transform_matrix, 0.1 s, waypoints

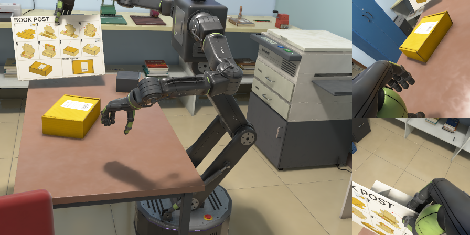R 632 -344 313, 33 36 -87, 17 -93 -32, 0, tips 16 37 123, 21 50 125, 5 49 124, -13 48 121, -27 49 109. L 411 496 136, 12 -13 -98, -65 74 -18, 53, tips 15 -13 124, 21 -81 125, 4 -81 125, -12 -82 122, -27 -83 110. Base. Camera 559 1805 762, -23 -88 -40, -97 22 8
right matrix: 0.927 0.171 0.334 0.632 0.041 -0.932 0.361 -0.344 0.373 -0.321 -0.871 0.313; gripper: 0.000; thumb: 0.016 0.037 0.123; index: 0.021 0.050 0.125; middle: 0.005 0.049 0.124; ring: -0.013 0.048 0.121; little: -0.027 0.049 0.109
left matrix: -0.753 -0.647 0.120 0.411 -0.658 0.742 -0.130 0.496 -0.005 -0.177 -0.984 0.136; gripper: 0.053; thumb: 0.015 -0.013 0.124; index: 0.021 -0.081 0.125; middle: 0.004 -0.081 0.125; ring: -0.012 -0.082 0.122; little: -0.027 -0.083 0.110
base: 0.000 0.000 0.000

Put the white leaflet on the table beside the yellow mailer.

right matrix: 0.928 0.170 0.332 0.628 0.041 -0.931 0.363 -0.331 0.371 -0.323 -0.871 0.326; thumb: 0.019 0.064 0.110; index: 0.019 0.033 0.116; middle: 0.005 0.044 0.121; ring: -0.012 0.045 0.120
left matrix: -0.752 -0.647 0.126 0.410 -0.660 0.742 -0.123 0.496 -0.014 -0.176 -0.984 0.137
base: 0.000 0.001 0.000
